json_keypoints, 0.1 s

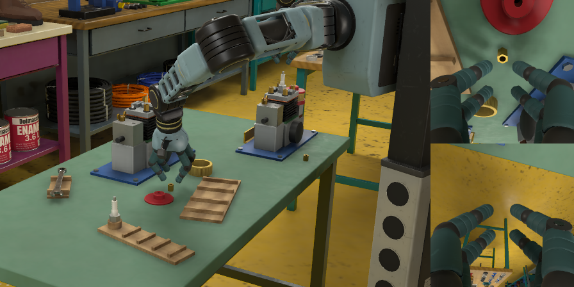R 547 -246 220, 16 -25 -96, 84 54 0, 19, tips 19 -18 131, 19 17 131, -19 17 131, -19 -17 131. L 346 388 42, 17 -24 -96, 82 57 0, 23, tips 19 19 131, 19 -19 131, -19 -20 131, -19 20 131. Base. Camera -837 1414 648, 67 -67 -32, -69 -72 3
{"right": {"points": [528.5, -216.2, 334.5, 531.1, -256.7, 220.0, 563.7, -235.9, 219.9], "thumb": [18.6, -17.8, 131.0], "index": [18.6, 17.1, 131.0], "middle": [-18.6, 17.3, 130.7], "ring": [-18.6, -16.9, 131.3]}, "left": {"points": [325.6, 416.2, 156.9, 363.3, 400.0, 42.2, 328.4, 375.6, 42.1], "thumb": [18.5, 19.4, 130.7], "index": [18.6, -19.4, 131.3], "middle": [-18.6, -19.7, 131.1], "ring": [-18.6, 19.8, 131.3]}, "base": [0.0, 0.0, 0.000]}

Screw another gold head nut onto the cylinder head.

{"right": {"points": [528.7, -216.2, 334.4, 531.4, -256.6, 219.8, 563.8, -236.0, 219.8], "index": [18.6, 16.6, 131.0], "middle": [-18.6, 17.4, 130.7], "ring": [-18.6, -17.1, 131.3]}, "left": {"points": [324.7, 416.1, 142.2, 362.8, 401.1, 27.4, 328.9, 375.6, 27.3], "index": [18.6, -19.2, 131.2], "middle": [-18.6, -19.8, 131.0], "ring": [-18.6, 19.8, 131.2]}}
